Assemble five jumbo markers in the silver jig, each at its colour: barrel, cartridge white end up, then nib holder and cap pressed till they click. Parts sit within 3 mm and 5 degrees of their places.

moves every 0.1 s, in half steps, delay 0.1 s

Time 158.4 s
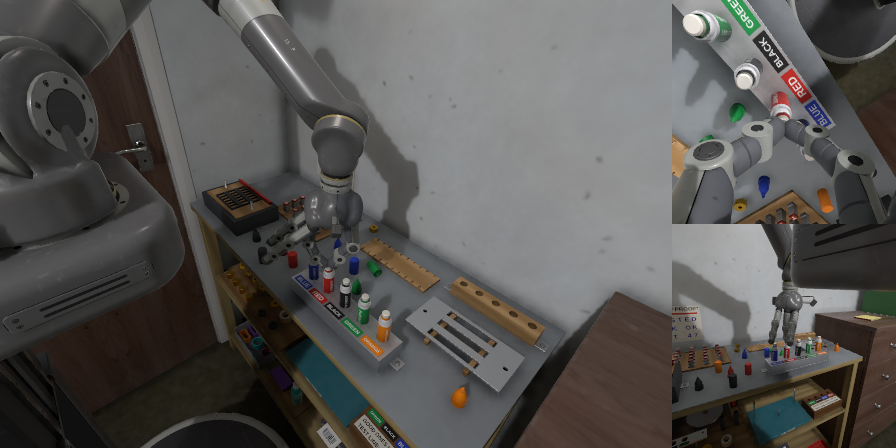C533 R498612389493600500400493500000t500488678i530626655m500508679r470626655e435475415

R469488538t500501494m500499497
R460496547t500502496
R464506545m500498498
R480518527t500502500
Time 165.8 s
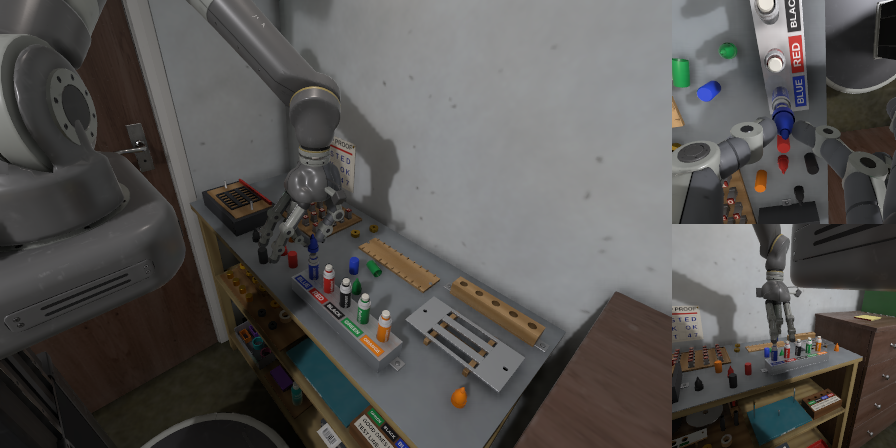C533 R490605399496600498413496450013t500481676i530602673m500518678r470602672e420470412

R500520500i500508495r500508496
R500522500i500507495r500507496
R500520500i500505496r500505496
R500518500
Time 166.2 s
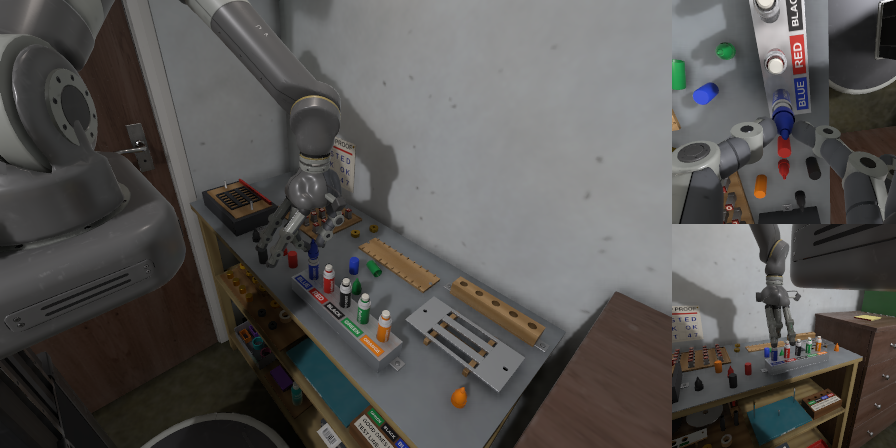C533 R490609399496600497413496450013t500481676i530609669m500518678r470610668e421472414

R500516500
R500516500
R500518500
R500522500
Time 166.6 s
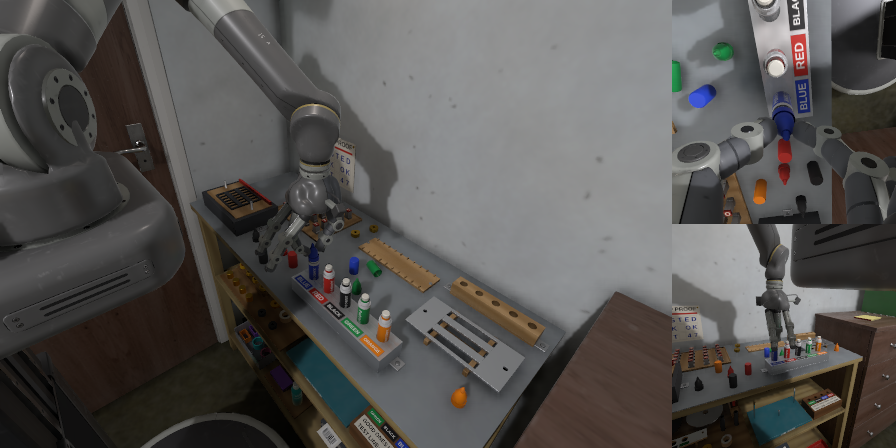C533 R490612400496600498413496450013t500482675i530612666m500518677r470612666e423474415

R500524500t500507498i500501500m500485495r500501500
R499522498t500508497
R497524500t500509497m500483495
R497526500
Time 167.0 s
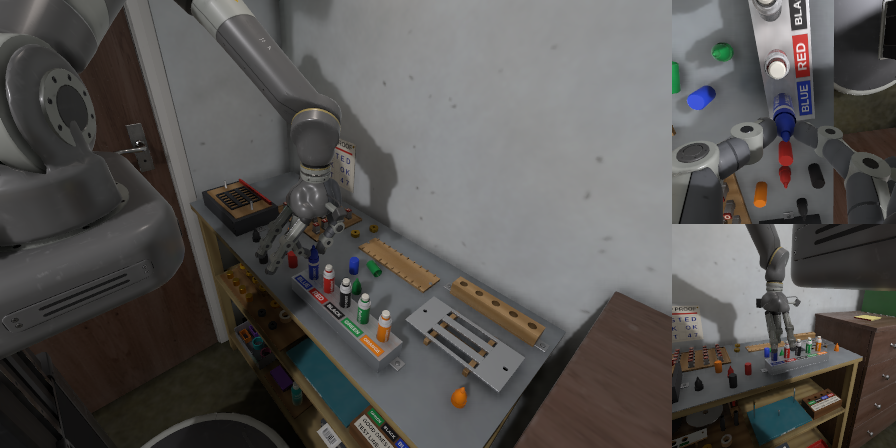C533 R490614400497600498413496451014t500481674i530613666m500519676r470614666e424476416

R500518500t500512496i500499501m500480493r500498501
R499510498
Rt500513496i500498501m500478492r500498501
hold
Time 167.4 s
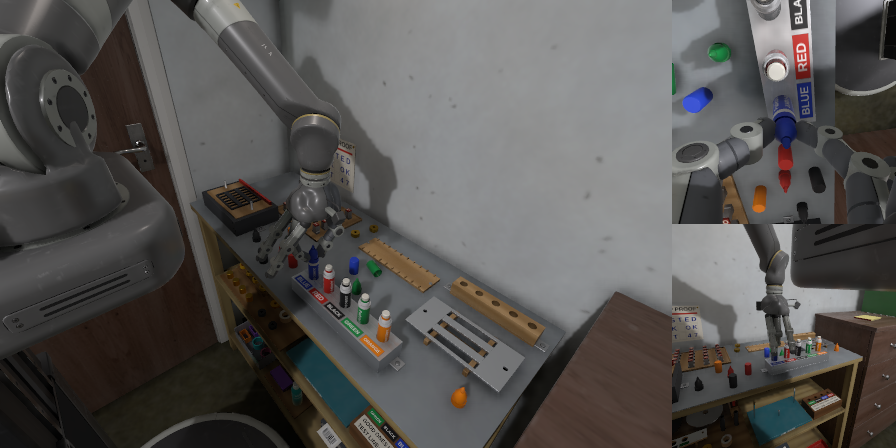C533 R490616399496600498413496450014t500481675i530613666m500519677r470612667e424477416

Rt500514495i500498501m500476491r500498501
Ri500498501m500475490
Rt500511496m500480493
R497508500t500504499i500500501m500493498r500501500
R497504500t500499500i500501499m500501500r500502499
R499504498t500498500m500502500
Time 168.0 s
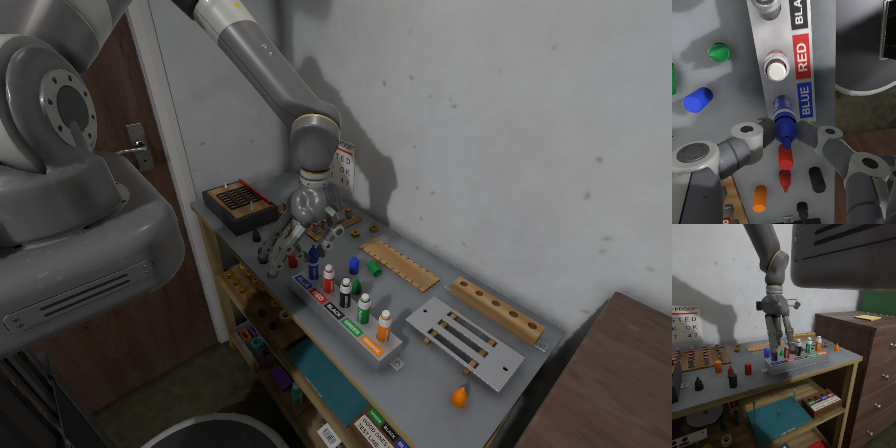C533 R490616400496600498413496450015t500481675i530611668m500520677r470610668e424477416

Rt500497500m500503500
Rt500496500m500503500
R500502500
R500500500t500497500m500502500
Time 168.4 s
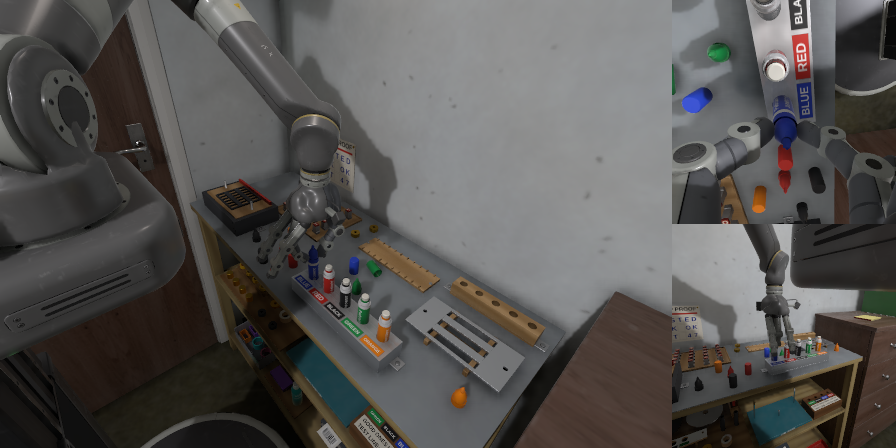C533 R490616399496600498413496450022t500478675i530610667m500523677r470611667e424477416

Rt500499500m500499500
Rt500498500i500506496m500500501r500505496
R500498500t500498501i500508495m500501501r500509493
R498486504t500497501i500509494r500510492e488494497
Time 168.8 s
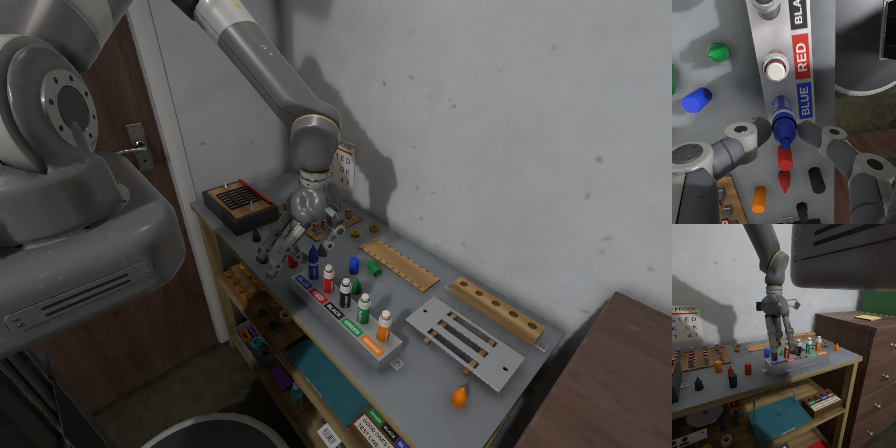C533 R490616400496600498413496450025t500475675i530615664m500524678r470615664e424477416

R491474512500504500500i500508494m500501500r500508494e478484491
R473486538500514500500i500506495r500506496e467488492
R459506561500524500500e460500497
R450520573500530500500r500501499e458508501
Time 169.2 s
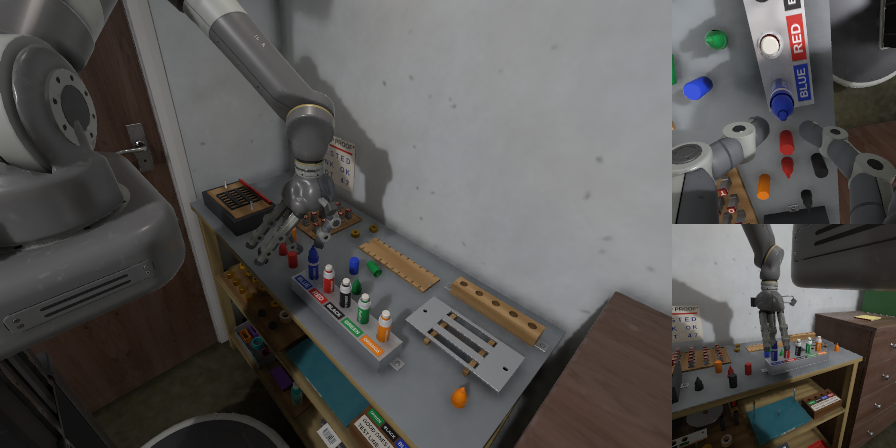C533 R484613407496600498409496460028t500473676i530623658m500525678r470625657e417475415

R448524574500532500500e461512502
R450526573500534500500i500501499r500502498e464516502
R451528572500534500500r500504496e468520504
R455532566503530500500e475522506
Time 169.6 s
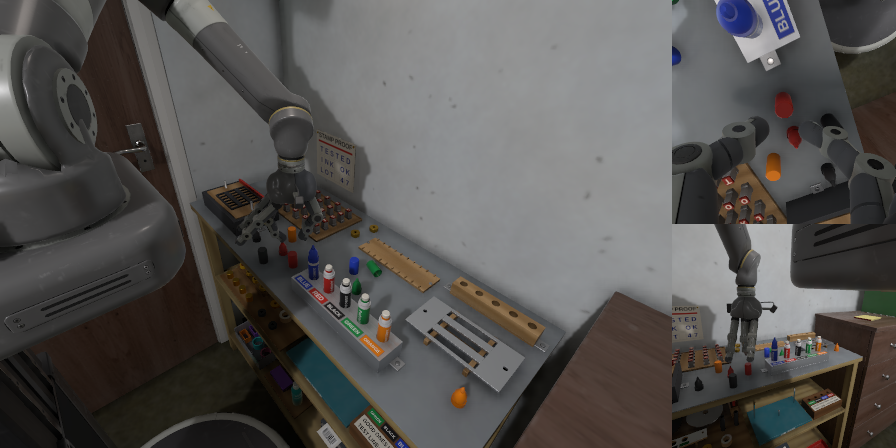C533 R473619424496600498401496485028t500473676i530624657m500525678r470622660e409478415

R460534557503526500500
R474530539500518500500
R487524522500510500500
R493514510501506502500
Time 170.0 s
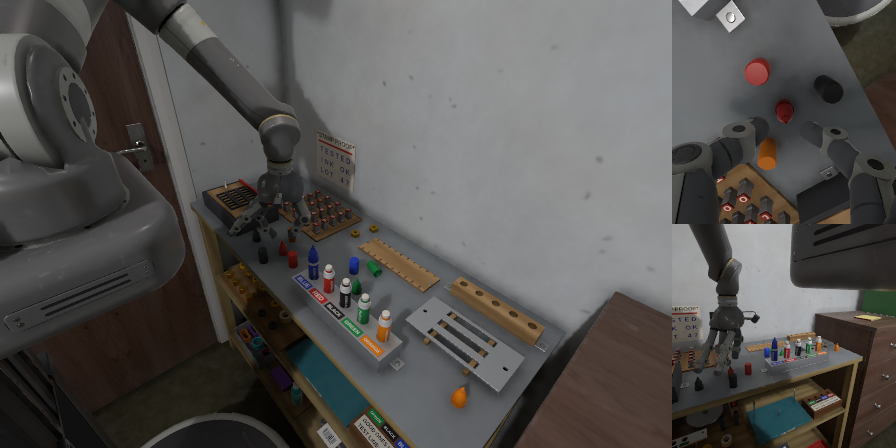C533 R467626433496600499400496499028t500473676i530624657m500525678r470622660e405484417

hold
hold
hold
hold
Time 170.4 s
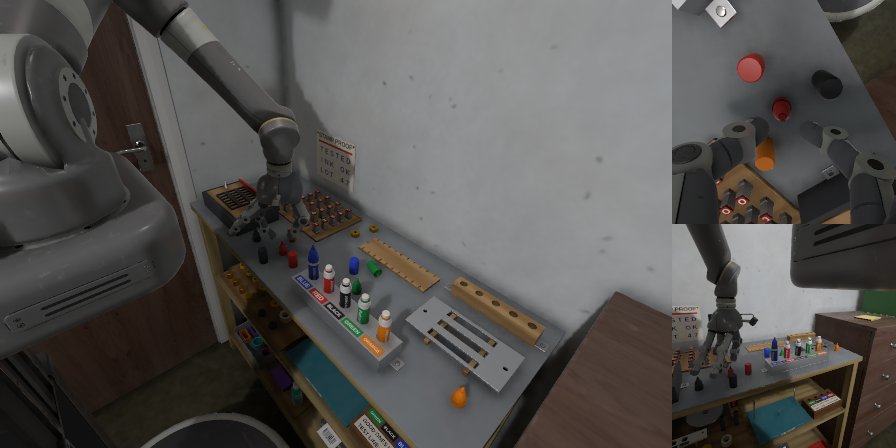C533 R466627434495600500400495501028t500473676i530624657m500525678r470622660e406484417

R502514499
R502528499
R500532500
R500528500
